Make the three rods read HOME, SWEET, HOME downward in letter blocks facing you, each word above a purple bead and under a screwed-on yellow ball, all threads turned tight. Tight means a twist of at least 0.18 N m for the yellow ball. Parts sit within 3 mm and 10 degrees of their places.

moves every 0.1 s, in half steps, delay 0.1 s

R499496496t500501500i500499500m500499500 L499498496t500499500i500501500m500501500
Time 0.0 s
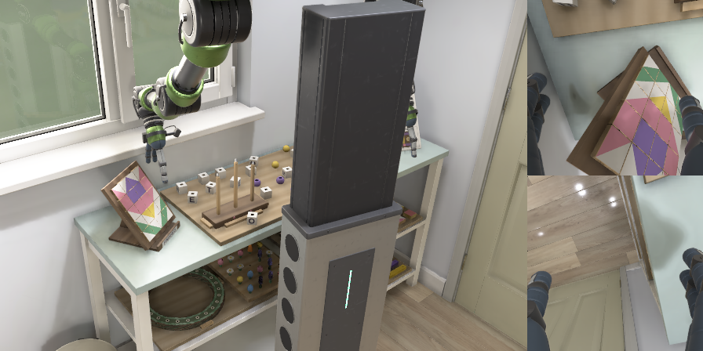C530 R635722705500600500456500590126t500425646i512574647m488574647e601633645 L423722648500600500544500410126t500575645i512426647m488426647e450636591

R497496490t500509500i500491500m500491500 L504498499500504500500t500491500i500509500m500509500
R492496481502498499500t500512500i500488500m500488500 L512496506500512500500t500488500i500512500m500512500
R484498461503494500500t500511500i500489500m500489500 L530498514502528499500t500489500i500511500m500511500
R476498445506490501500t500510499i500490499m500490499 L543502522503544500500t500489500i500511500m500511500
R467500431506486501500t500511500i500489500m500489500 L559506525506558501500t500489500i500511500m500511500
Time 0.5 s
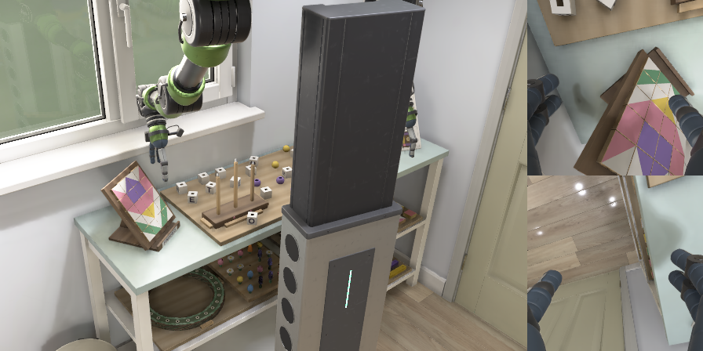C530 R633722701500600501455499589107t500437646i512561647m488561647e599638640 L425722650500600500535500406108t500563646i512438647m488438647e451635592

R459502428508482501500t500511500i500489500m500489500 L569506524510568502500t500489500i500511500m500511500
R449504431508478501500t500512500i500488500m500488500 L574502515512574506500t500489500i500511500m500511500
R440506438510476500500t500511500i500489500m500489500 L577496502516578510500t500489500i500511500m500511500
R429506454513472500500t500511500i500489500m500489500 L575484481517580512500t500489500i500511500m500511500
R425506471514470499500t500511500i500488500m500488500 L572472459516582513500t500489500i500512500m500512500
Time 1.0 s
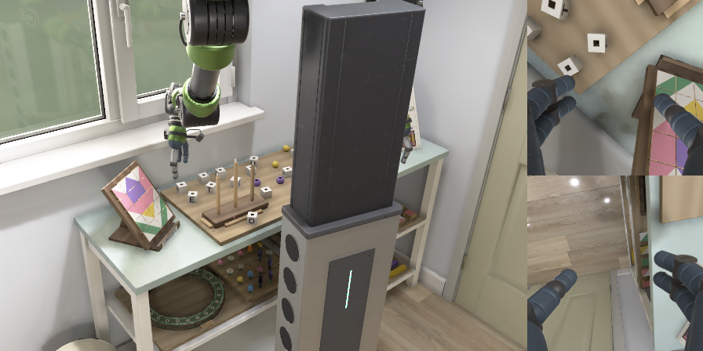C530 R623723688499600507442494581074t500454646i512545647m488545647e590654617 L440723655498600508483508402075t500547646i512454647m488454647e464642588

R422506483514468499500t500512500i500488500m500488500 L569458442510582512500t500489500i500512500m500512500
R420506490514466499500t500504500i500498500m500498500 L565452431504580512500t500489500i500511500m500511500
R420508493516466497500t500510498i500493499m500493499 L566448429499580511500t500491498i500507499m500507499
R419508496516466497500t500504500i500496500m500496500 L566448429493580511500t500497500i500503500m500503500
R421508495516468495500t500510498i500492499m500492499 L566448429489578509500t500491498i500507499m500507499
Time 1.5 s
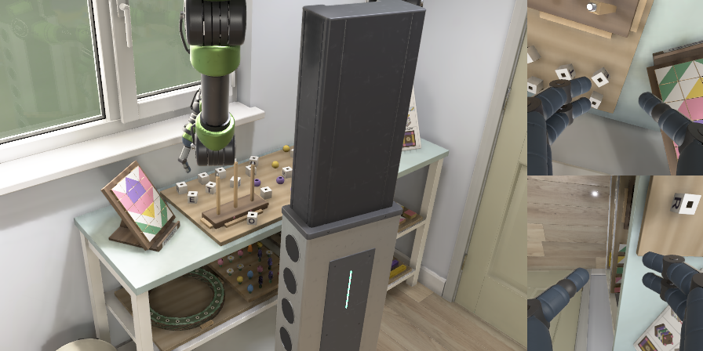C530 R606725685498598517424487564050t500467645i512534647m488534647e582660602 L455714643497599515429509430046t500531645i512469647m488469647e476657562

R421506495516468495500t500521494i500483496m500483496 L569450429486578509500t500483495i500514497m500514497
R420506493516468495500t500505499i500496499m500496499 L570452430485576507500t500494499i500505499m500505499
R419506496516466495500t500494502i500503501m500503501 L574454432486576509500t500506502i500497501m500497501
R421506495516466495500 L578460437486574509500t500511503
R421506495516468492500t500492502 L582466439486574511500i500494501m500494501
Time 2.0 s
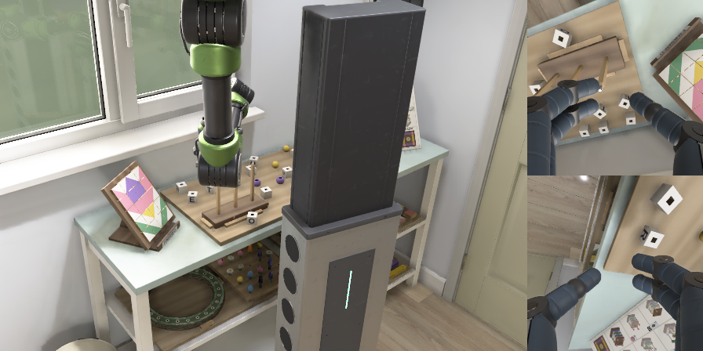C530 R589727684496596528410484541035t500474644i512526646m488526646e578662591 L471703628497600507402498480034t500526645i512474646m488474646e480662544

R421506495516468492500 L579482441487576513500
R421508495516468492500 L573504444488578517500
R422510493516470492500 L561528448490576519500
R425510494515470490500 L549548455492570519500
R432514496514474491500 L537562463494560518500
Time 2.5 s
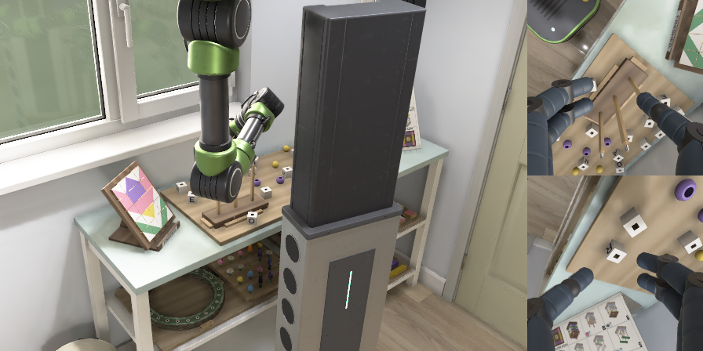C530 R572729684495592538402487518043t500469645i512530647m488530647e578663583 L487703616487599502408487537043t500531645i512470646m488470646e479663531

R441518497514476491500 L526572469496550514500
R453520497511482494500 L516568479498536510500
R468520495507488497500 L510556487499522506500
R482514497503494497500 L505536493501512502500
hold
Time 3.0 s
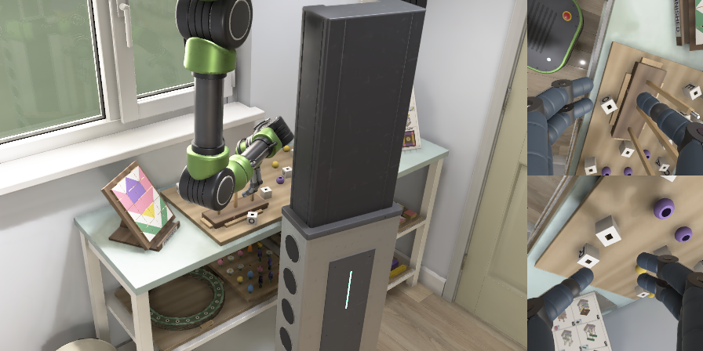C530 R561733683494589545400492502043t500469645i512530647m488530647e578663580 L491716612478598504425481563043t500531645i512470646m488470646e475662523

hold
L500500497
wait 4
R500496497 L499498496
hold
hold
